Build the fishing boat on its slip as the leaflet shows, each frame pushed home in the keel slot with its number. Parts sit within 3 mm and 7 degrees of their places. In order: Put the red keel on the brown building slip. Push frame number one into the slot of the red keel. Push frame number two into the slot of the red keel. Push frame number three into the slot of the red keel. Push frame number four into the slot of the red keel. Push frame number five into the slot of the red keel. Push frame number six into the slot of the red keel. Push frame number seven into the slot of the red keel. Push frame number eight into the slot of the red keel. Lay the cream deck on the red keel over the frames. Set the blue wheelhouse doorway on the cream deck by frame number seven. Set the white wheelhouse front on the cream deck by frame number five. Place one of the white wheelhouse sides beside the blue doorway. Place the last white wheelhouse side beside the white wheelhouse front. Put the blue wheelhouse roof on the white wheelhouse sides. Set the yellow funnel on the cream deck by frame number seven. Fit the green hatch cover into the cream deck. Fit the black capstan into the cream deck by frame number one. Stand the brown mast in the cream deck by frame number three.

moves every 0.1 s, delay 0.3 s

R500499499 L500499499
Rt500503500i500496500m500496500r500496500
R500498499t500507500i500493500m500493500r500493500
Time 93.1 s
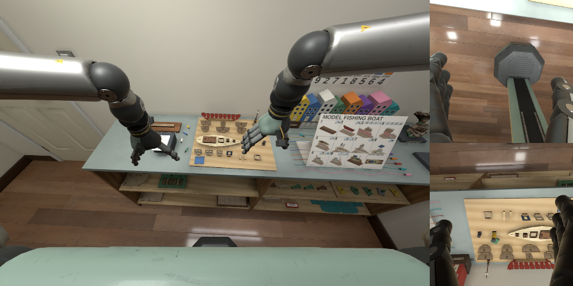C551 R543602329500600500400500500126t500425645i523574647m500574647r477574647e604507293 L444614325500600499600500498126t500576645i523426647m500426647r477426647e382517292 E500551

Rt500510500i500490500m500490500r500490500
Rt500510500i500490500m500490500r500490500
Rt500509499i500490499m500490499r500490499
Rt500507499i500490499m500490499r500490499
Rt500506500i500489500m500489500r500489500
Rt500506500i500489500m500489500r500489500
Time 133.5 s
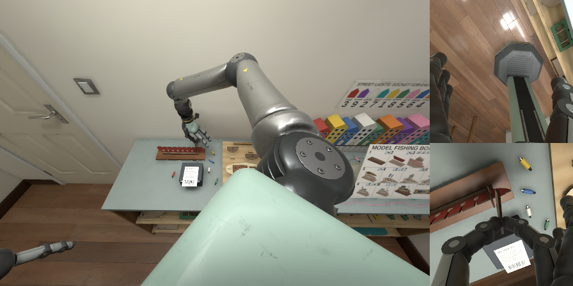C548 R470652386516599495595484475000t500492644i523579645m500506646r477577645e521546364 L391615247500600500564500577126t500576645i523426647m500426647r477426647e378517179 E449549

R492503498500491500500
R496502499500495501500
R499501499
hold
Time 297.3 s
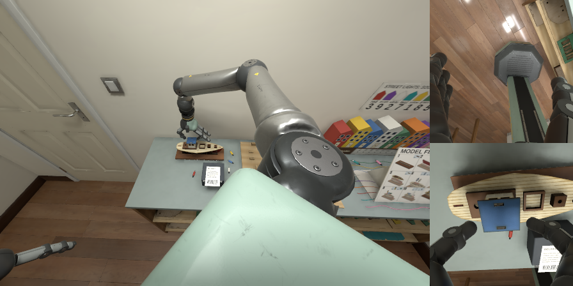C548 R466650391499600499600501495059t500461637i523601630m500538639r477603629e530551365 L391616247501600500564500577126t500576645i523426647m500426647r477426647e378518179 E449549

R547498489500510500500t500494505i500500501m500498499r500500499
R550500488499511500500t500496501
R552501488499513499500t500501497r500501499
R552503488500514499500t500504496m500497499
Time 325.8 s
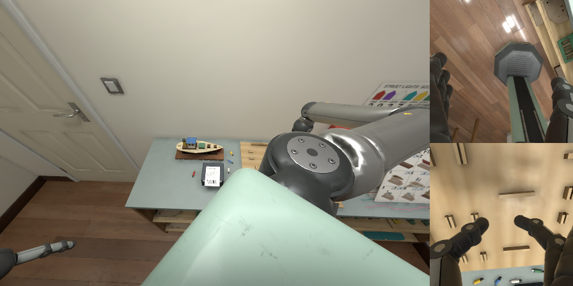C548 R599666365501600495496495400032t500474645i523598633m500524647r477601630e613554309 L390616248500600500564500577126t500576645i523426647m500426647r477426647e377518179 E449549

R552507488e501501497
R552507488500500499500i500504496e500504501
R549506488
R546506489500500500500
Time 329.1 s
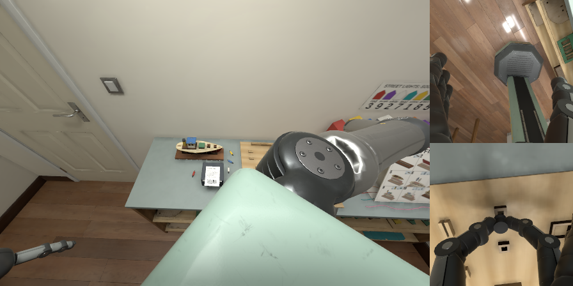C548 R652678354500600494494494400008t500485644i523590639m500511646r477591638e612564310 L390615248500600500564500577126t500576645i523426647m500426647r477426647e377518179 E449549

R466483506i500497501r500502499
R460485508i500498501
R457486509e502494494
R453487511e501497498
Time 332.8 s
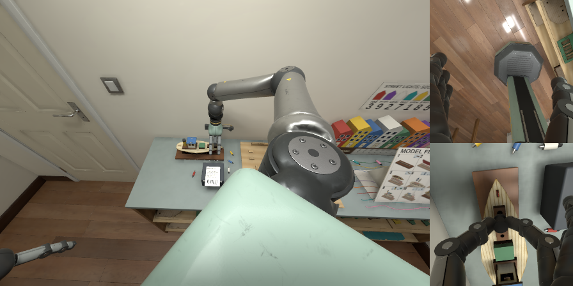C548 R499659389500600494495494400009t500484644i523581644m500512646r477588640e558555361 L391616248500600500564500577126t500576645i523426647m500426647r477426647e378518179 E449549

R500502499
R500502499
hold
hold
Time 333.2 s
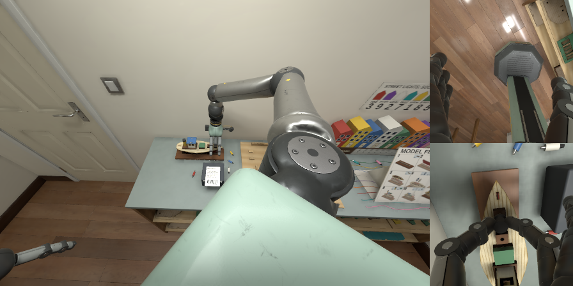C548 R500661389500600493496493400009t500484644i523581644m500512646r477588640e558555361 L391616248500600500564500577126t500576645i523426647m500426647r477426647e378518179 E449549

hold
R500502499
R500505499t500503499m500494498r500501499
Rt500501499m500498499
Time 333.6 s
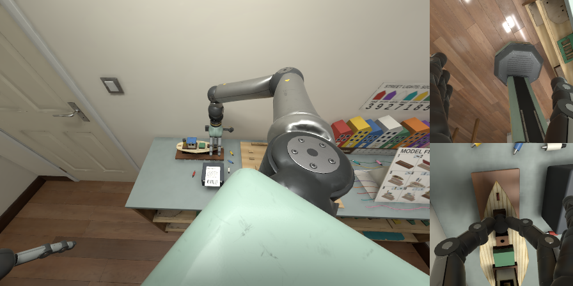C548 R500662389500600493496493400009t500484644i523581644m500512646r477588640e557556361 L391616248500600500564500577126t500576645i523426647m500426647r477426647e378518179 E449549

Rt500499500m500501500r500501500
Rr500502499
Rt500499500m500501500
Rt500499500m500501500
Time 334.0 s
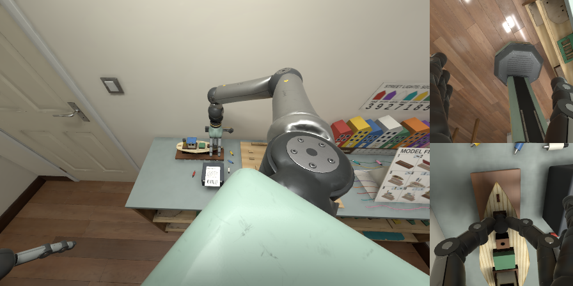C548 R500663389500600493496493400010t500484644i523581644m500512647r477587641e557556362 L391616248500600500564500577126t500576645i523426647m500426647r477426647e378518179 E449549

Rt500496500m500503500
Rt500493500i500507496m500508500r500504497
Rt500493500i500513492m500509500r500507495
R501498498i500516490r500510492
Rt500498500i500513491r500510492
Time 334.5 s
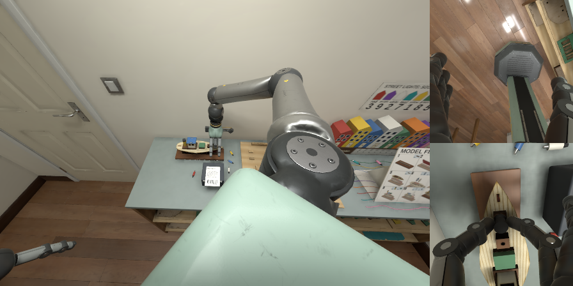C548 R500663389500600493496493400013t500482645i523581644m500514647r477589640e557556362 L391616248500600500564500577126t500576645i523426647m500426647r477426647e378518179 E449549

Ri500509493r500504496
Ri500505496r500504497
Rr500504496
R500495499i500503497r500504496
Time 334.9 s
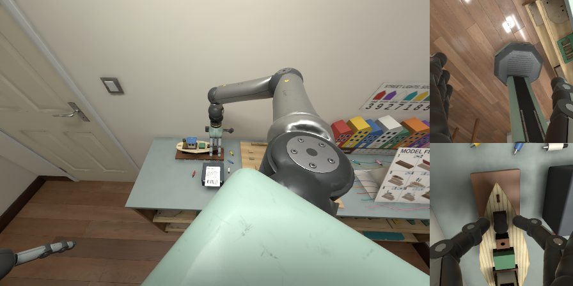C548 R500663389500600493496493400029t500476645i523597634m500523647r477596635e557556362 L391616248500600500564500577126t500576645i523426647m500426647r477426647e378518179 E449549

R500489499
R500482499r500504496
R500477498t500499500r500507494
R500477498m500501500
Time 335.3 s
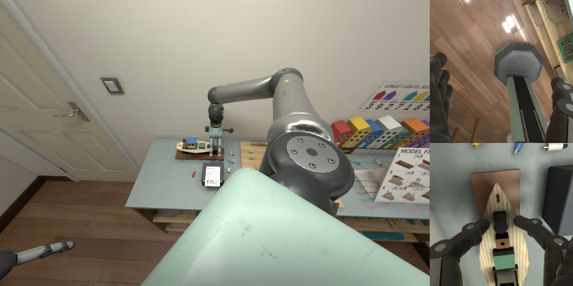C548 R500663389500600493496493400029t500476645i523601630m500523647r477598633e557556361 L391616248500600500564500577126t500576645i523426647m500426647r477426647e378517179 E449549

R501481498r500504496
R500487499
R500493499
R500497499
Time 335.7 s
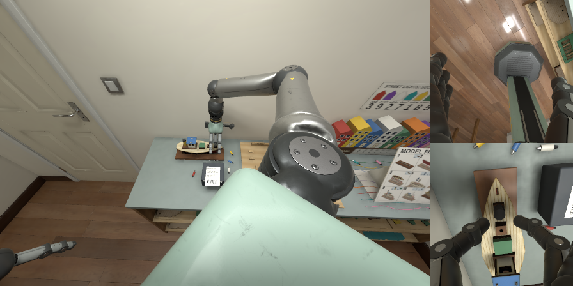C548 R500654389500600494496494400030t500475645i523602629m500523647r477601630e560554361 L391616248500600500564500577126t500576645i523426647m500426647r477426647e378518179 E449549

hold
hold
hold
B497497500
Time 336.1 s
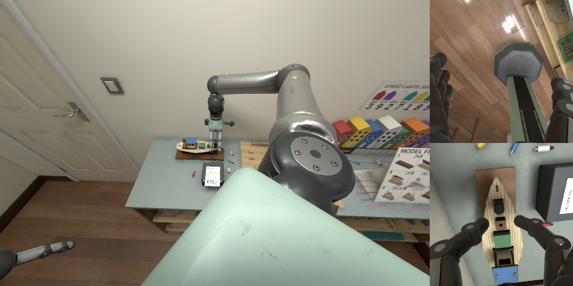C548 R500651390500600494496494400031t500475645i523602629m500524647r477602629e560553361 L391616248500600500564500577126t500576645i523426647m500426647r477426647e378518179 E449549

B489492500
B479484500
B469476500
B461470500
B454466500
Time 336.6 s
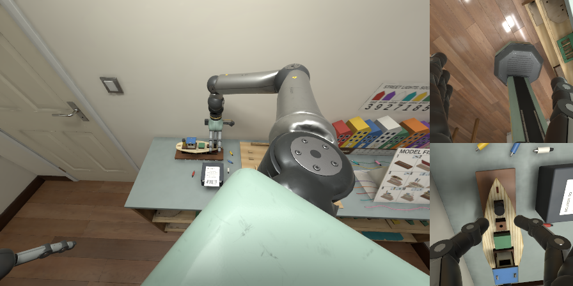C548 R500651389500600494496494400031t500475645i523602629m500524647r477602629e562553360 L391616247501600500564500577126t500576645i523426647m500426647r477426647e379517179 E449549

B451463500
B449461500
B451462501
B454465500
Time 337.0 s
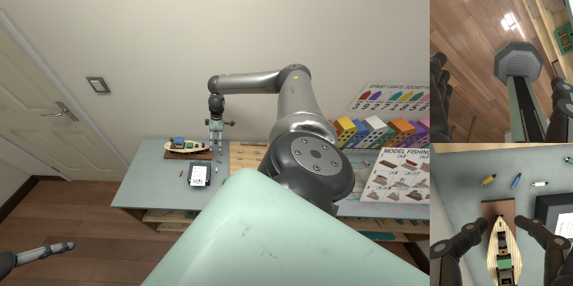C548 R500651389500600494496494400031t500475645i523602629m500524647r477602629e561553360 L391615247500600500564500577126t500576645i523426647m500426647r477426647e378517178 E449549

B458468500
B464473500
R499498498 B473479500
B483487500
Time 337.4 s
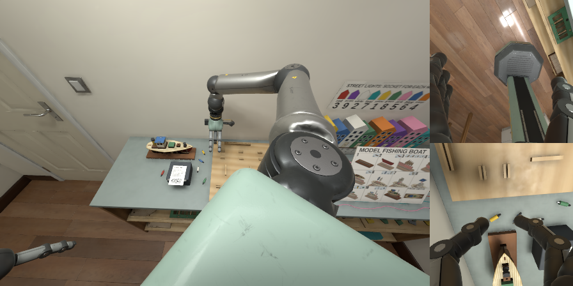C548 R499651390500600494496494400031t500475645i523602629m500524647r477602629e562553361 L390615248500600500564500577126t500576645i523426647m500426647r477426647e380518179 E449549

B492495500
hold
hold
hold
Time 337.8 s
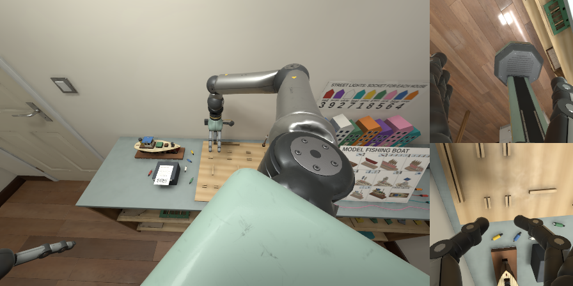C548 R498651390499600494496494400031t500475645i523602629m500524647r477602629e557553361 L389615248500600500564500577126t500576645i523426647m500426647r477426647e375518179 E449549

R504499499500500500500
hold
hold
hold
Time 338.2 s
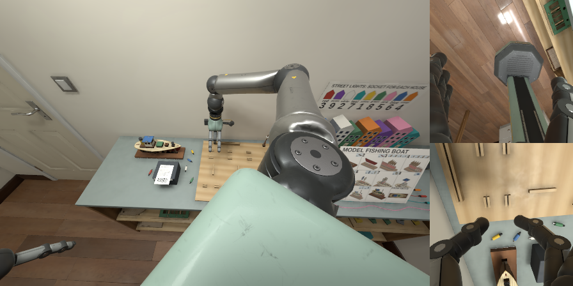C548 R500651390500600494496494400031t500475645i523602629m500524647r477602629e561553361 L391616248501600500564500577126t500576645i523426647m500426647r477426647e379518179 E449549

hold
hold
R506498500500501500500
R515498501500503500500
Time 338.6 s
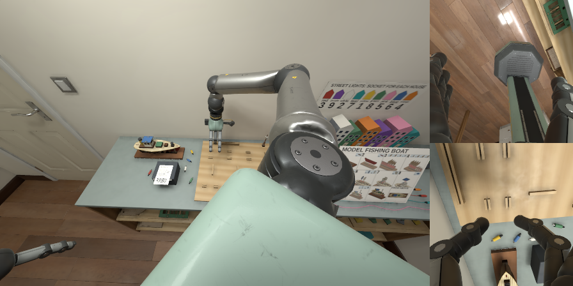C548 R500651390500600493496493400031t500475645i523602629m500524647r477602629e560553361 L390615248500600500564500577126t500576645i523426647m500426647r477426647e377517179 E449549

R524498503500506500500
R531498505500507500500
R538498507500509500500
R543498508501510500500
